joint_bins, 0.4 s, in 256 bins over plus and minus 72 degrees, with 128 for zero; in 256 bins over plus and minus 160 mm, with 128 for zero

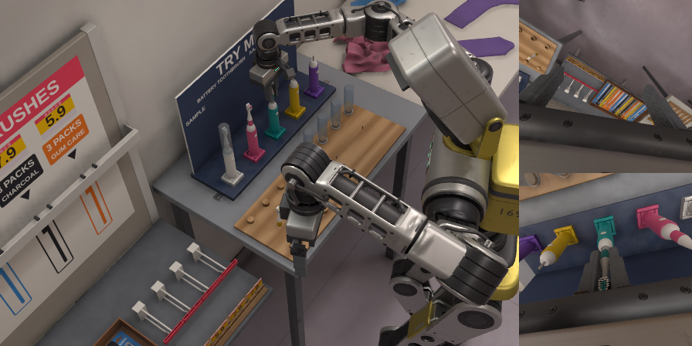R joints 89 42 -88 68 89 -91 48, 551 -296 173, 0 0 -100, 37 93 0, 12. L joints 11 138 16 100 143 -103 19, 292 341 476, 0 0 -100, 0 100 0, 110. Torso joints 425. Base. Camera 114 1000 1514, 23 -59 -77, -96 -27 -8

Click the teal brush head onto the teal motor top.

124 127 128 126 126 132 127 1 127 128 128 127 128 128 128 255 128 128 128 128
